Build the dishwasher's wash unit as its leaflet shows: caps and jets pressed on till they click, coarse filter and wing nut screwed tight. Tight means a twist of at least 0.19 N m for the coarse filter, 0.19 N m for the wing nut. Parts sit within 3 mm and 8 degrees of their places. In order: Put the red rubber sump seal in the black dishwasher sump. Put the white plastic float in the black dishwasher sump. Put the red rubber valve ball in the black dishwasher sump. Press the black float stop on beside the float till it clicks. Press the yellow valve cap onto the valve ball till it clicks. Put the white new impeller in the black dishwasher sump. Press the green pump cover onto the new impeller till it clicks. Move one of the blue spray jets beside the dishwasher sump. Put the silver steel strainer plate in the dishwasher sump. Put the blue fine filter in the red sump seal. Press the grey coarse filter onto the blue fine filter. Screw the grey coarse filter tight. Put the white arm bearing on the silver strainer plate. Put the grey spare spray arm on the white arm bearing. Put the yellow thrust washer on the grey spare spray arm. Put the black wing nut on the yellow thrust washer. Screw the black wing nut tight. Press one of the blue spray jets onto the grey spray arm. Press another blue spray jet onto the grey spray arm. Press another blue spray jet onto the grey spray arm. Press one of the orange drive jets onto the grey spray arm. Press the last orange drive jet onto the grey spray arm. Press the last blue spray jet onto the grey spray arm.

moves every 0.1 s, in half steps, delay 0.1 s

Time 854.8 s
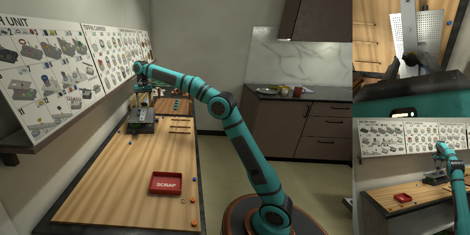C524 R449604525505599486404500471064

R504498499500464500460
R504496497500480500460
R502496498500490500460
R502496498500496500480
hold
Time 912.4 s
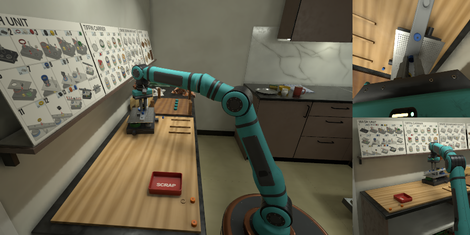C524 R450606508500600500415500448014

R502500498500500500511
hold
hold
R502494498
R501480496
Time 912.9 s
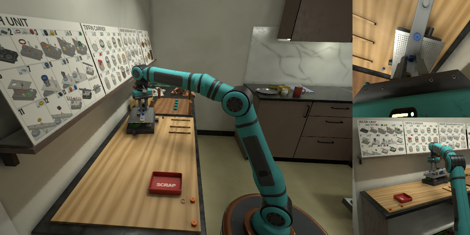C524 R450607508500600500415500448025

R505466493
R512460477
R521464458500500500510
R530474432
R537486412500498500500
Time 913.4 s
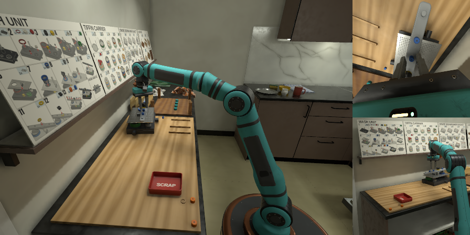C524 R451602505500600500415500448028

R547494392
R553502379
R557506368500498500500
R559510365
R559512365498496500500
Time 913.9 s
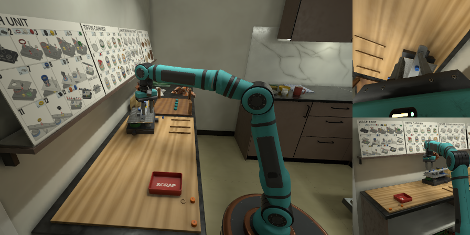C524 R461601482500600500415501447035

R559514365
R559516365
R559516365500498500500
R559518363
R559518363500496500500
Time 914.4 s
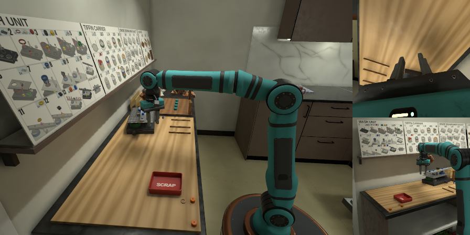C524 R472605454500600500416500445035

R559520365
R559520367
R559522367498498500500
R557522368
R557524368498498500500
